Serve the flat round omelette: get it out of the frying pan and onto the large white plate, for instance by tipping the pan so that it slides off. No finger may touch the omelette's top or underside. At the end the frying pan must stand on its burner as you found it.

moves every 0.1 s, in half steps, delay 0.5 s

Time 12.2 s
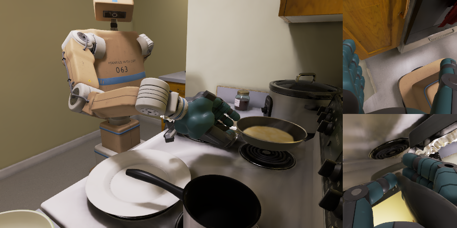C519 R536561393580547538478464591009t500481678i543516683m514516683r486516683l457516683e421548420 L507651561530573439416490446157t500597680i543407683m514407683r486407683l457407683e416576638

R402490506511500494500
R402494506513500494500
R402500504515500494500
R402502504515500494500
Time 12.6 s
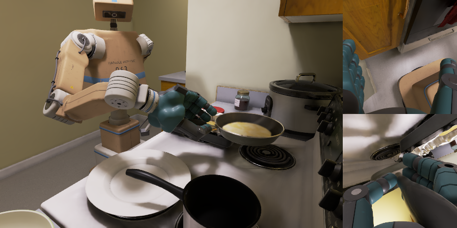C519 R518557395580547536480464591009t500481678i543516683m514516683r486516683l457515683e401553416 L507651561531573439416490446157t500597680i543407683m514407683r486407683l457407683e416576638

R402504504517498494500
R402504504517498494500
R403506502517498494500
R401506502517500494500
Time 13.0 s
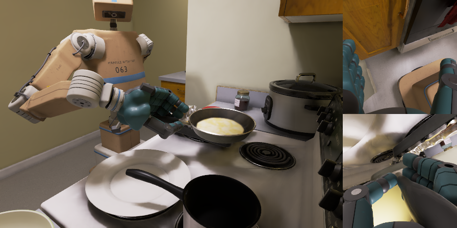C519 R496556396581544538481458589009t500481678i543515683m514516683r486516683l457515683e376549414 L507651561530573439416490446157t500597680i543407683m514407683r486407683l457407683e416576638

R401506502518500496500
R403506498520498495500
R408506491525498492500
R425508480529498492500
